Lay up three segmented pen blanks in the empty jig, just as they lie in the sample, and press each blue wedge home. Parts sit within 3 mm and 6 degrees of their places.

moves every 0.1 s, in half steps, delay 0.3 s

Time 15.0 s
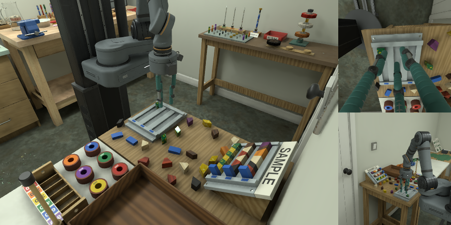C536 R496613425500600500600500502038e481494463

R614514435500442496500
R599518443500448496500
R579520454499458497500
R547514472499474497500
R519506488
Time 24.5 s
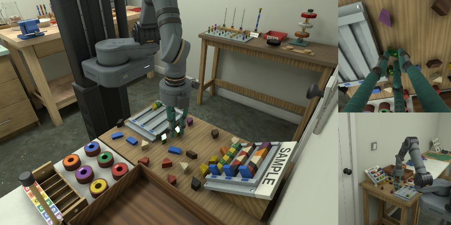C536 R504623392502600499598498482027e490507432

R474470531500502500500
R453480556500504500500e473478554
R433484576502506501500e462472571
R422490591502508501500
R418500593501508503500
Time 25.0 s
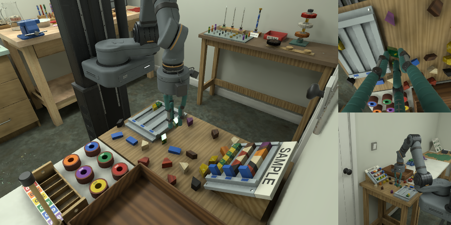C536 R501613395502600499598498481026e487501439

R428508581502508504500
R446514563503506502500
R465514539
hold
hold
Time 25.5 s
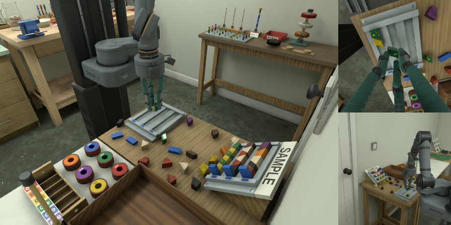C536 R482611417502600498597497475026e476493458

R500500500
R500500500
R500510500500502500500
R500526500500504500500
R500534500
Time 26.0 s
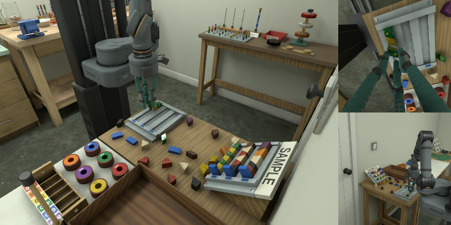C536 R477613423502600499596498474026e475493460

R500528500500502500500
R502518501
R504510505
hold
hold
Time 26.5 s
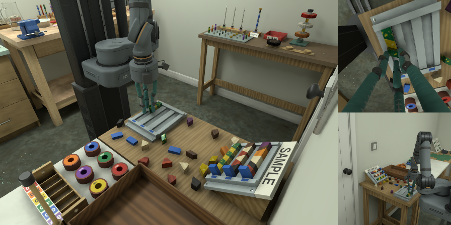C536 R477618423502600499596498472026e475495455

hold
R500500500500500500510
R500500500500500500508
hold
hold
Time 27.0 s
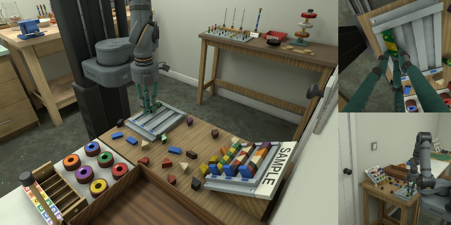C536 R478620423502600499596498471026e475495454

R500496500
R500488500
R500478500
R500470500
R509474489500506500500
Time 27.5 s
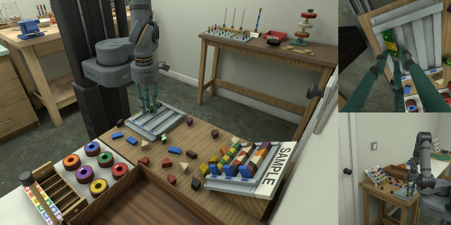C536 R478619423502600499596498471035e475495454

R524482468500514500500
R544490442500522500500
R565494420500532500500
R574496407500538500500
R578498405500538500500
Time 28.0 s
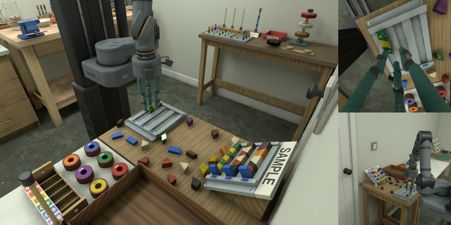C536 R481613418501600499594498465035e476493458

R579502403499538497500
R579504403498540496500
R578506402497540498500e542546430
R579508400498540499500e544556426
R579510403499540497500
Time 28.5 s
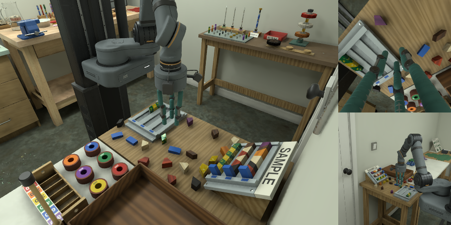C536 R500613396500600500578500437034e487500439

R579512403498540496500
R569514413497534498500
R552516433497526498500
R535512458497518498500
R514506480
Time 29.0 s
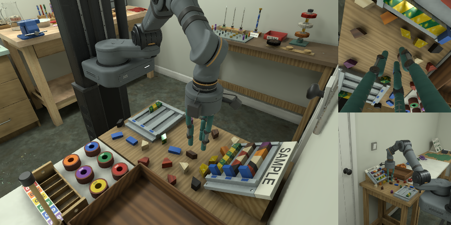C536 R523615367499600500546500411035e499516418

hold
hold
hold
R500514500499500497500
R502528501
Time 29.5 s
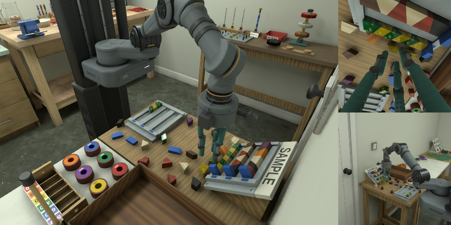C536 R529617359499600499536499407034e504523409

R502530501
R502522501
R500510500
R500502500
hold
